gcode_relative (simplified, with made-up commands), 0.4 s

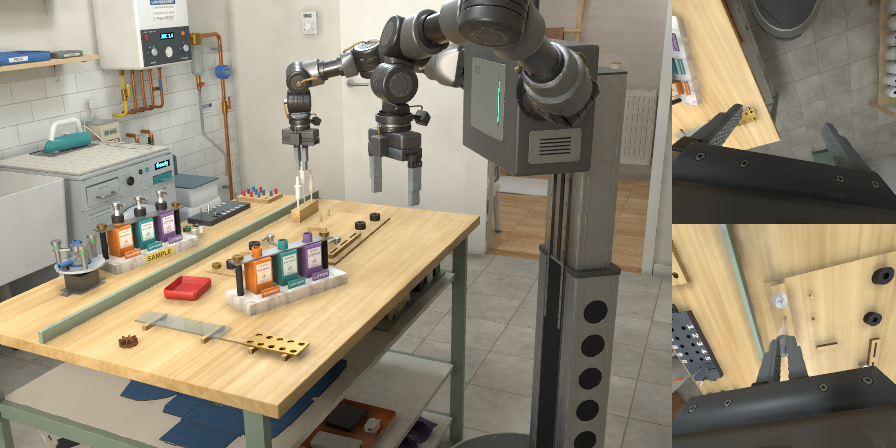R 501 -663 177, 0 0 -100, -85 53 0, 11. L 420 291 335, 0 0 -100, -39 92 0, 110. Base. Camera 730 1624 709, -14 -94 -30, -99 15 -3

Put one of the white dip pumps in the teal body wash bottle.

T1 G91 G1 X-0.2 Y0.6 Z32.6 A0.0 B0.0 C0.0 S8.2
